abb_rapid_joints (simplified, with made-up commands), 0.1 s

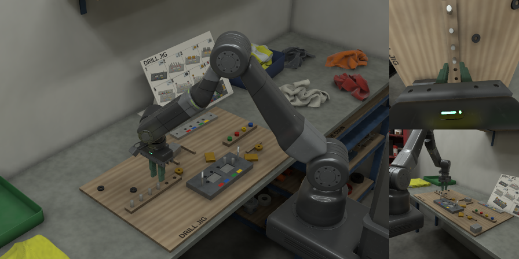R joints -31 49 82 0 49 -59, 552 216 83, 0 -1 -100, 100 1 0, 26. Torso joints 481. Base. Camera -458 1136 1163, 56 -62 -55, -74 -68 0
MoveAbsJ [-30.7,49.1,81.7,-0.4,49.3,-59.4], v10, fine, tool0;
g_MoveTo 26.4;
Set_torso [481.0];
Set_base [0.0,0.0,0.0];

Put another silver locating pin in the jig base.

MoveAbsJ [-30.7,49.6,81.7,-0.2,48.7,-59.6], v40, fine, tool0;
Set_base [0.0,0.1,0.0];
